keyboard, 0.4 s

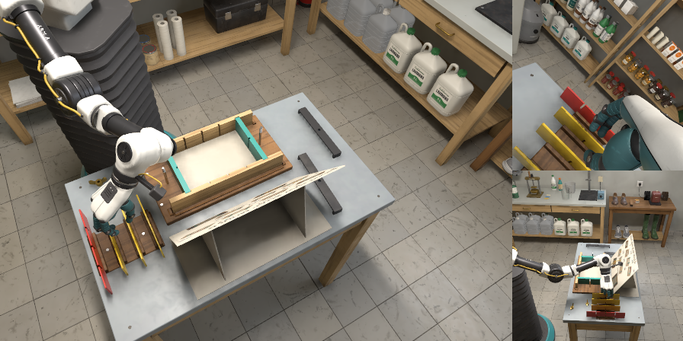R -300 841 402, 0 100 0, -75 0 -66, 25, tips 15 27 124, 24 67 125, 6 67 125, -10 40 67, -21 40 59. Base. Camera 970, 3 83 56, 100 -4 0

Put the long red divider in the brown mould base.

> x1 B -21 -40 2.2
